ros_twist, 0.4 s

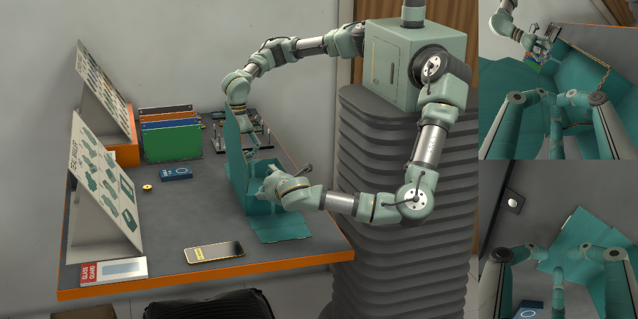R 463 -270 22, 0 17 -98, 2 98 17, 30, tips 0 -23 133, 20 11 133, -20 12 133. L 478 69 85, -2 -95 -32, -86 18 -48, 0, tips 0 3 132, 6 -5 133, -4 -6 133. Base. Camera 993 1624 887, -24 -88 -40, -96 28 -3

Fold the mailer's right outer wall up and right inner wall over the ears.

right_twist: {linear: {x: -0.035, y: 0.009, z: -0.044}, angular: {x: 0.00, y: 0.00, z: -0.09}}
right_gripper: {position: 0.030}
right_thumb: {thumb_x: 0.000, thumb_y: 0.000, thumb_z: 0.000}
right_index: {index_x: 0.000, index_y: 0.000, index_z: 0.000}
right_middle: {middle_x: 0.000, middle_y: 0.000, middle_z: 0.000}
left_twist: {linear: {x: 0.000, y: 0.000, z: 0.000}, angular: {x: 0.00, y: 0.00, z: 0.00}}
left_gripper: {position: 0.010}
left_thumb: {thumb_x: 0.000, thumb_y: 0.000, thumb_z: 0.000}
left_index: {index_x: 0.000, index_y: 0.000, index_z: 0.000}
left_middle: {middle_x: 0.000, middle_y: 0.000, middle_z: 0.000}
cmd_vel: {linear: {x: 0.000, y: 0.000}, angular: {z: 0.000}}
